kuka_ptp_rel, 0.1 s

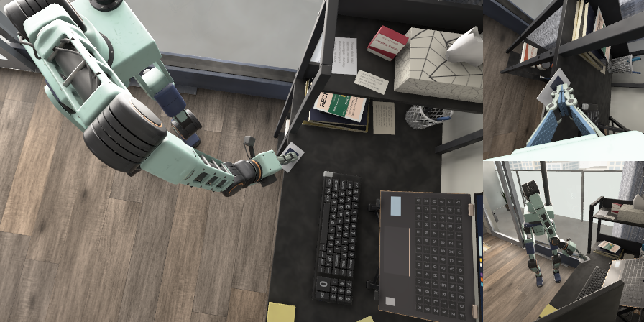R joints 0 67 16 100 93 32 -74, 515 317 20, 13 74 -66, 12 65 75, 0. Torso joints 391. Camera 584 70 986, -15 12 -98, 60 80 0

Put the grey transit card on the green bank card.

PTP_REL {A1 1.45, A2 1.29, A3 -0.95, A4 -1.89, A5 -4.97, A6 4.58, A7 1.58}
